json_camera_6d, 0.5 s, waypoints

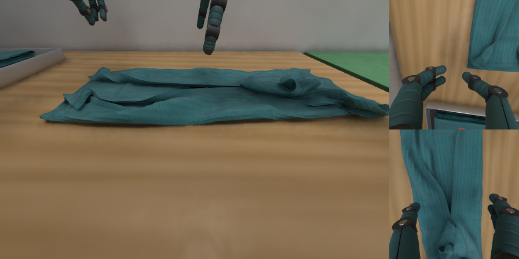R 24 -187 261, -20 65 73, 1 -74 67, 126, tips 0 -75 146, 12 74 147, -12 74 147. L -262 -299 360, -1 67 74, 4 74 -67, 30, tips 0 24 145, 12 -23 147, -12 -23 146. Base. Head 0 42. Camera 160, 0 -74 -67
{"right": {"position": [0.024, -0.187, 0.261], "rotation": [-0.979, -0.146, -0.141, 0.015, -0.744, 0.668], "gripper": 0.126, "thumb": [0.000, -0.075, 0.146], "index": [0.012, 0.074, 0.147], "middle": [-0.012, 0.074, 0.147]}, "left": {"position": [-0.262, -0.299, 0.360], "rotation": [0.999, -0.024, 0.030, 0.038, 0.744, -0.667], "gripper": 0.030, "thumb": [0.000, 0.024, 0.145], "index": [0.012, -0.023, 0.147], "middle": [-0.012, -0.023, 0.146]}, "base": [0.000, 0.000, 0.000], "head": [0.002, 0.733]}

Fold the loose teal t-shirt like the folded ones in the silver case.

{"right": {"position": [0.016, -0.182, 0.254], "rotation": [-0.977, -0.153, -0.147, 0.016, -0.745, 0.667], "gripper": 0.110, "thumb": [0.000, -0.063, 0.146], "index": [0.012, 0.062, 0.147], "middle": [-0.012, 0.062, 0.147]}, "left": {"position": [-0.262, -0.296, 0.360], "rotation": [0.999, -0.024, 0.031, 0.038, 0.738, -0.673], "gripper": 0.040, "thumb": [0.000, 0.029, 0.145], "index": [0.012, -0.028, 0.147], "middle": [-0.012, -0.028, 0.146]}, "base": [0.000, 0.000, 0.000], "head": [0.001, 0.732]}
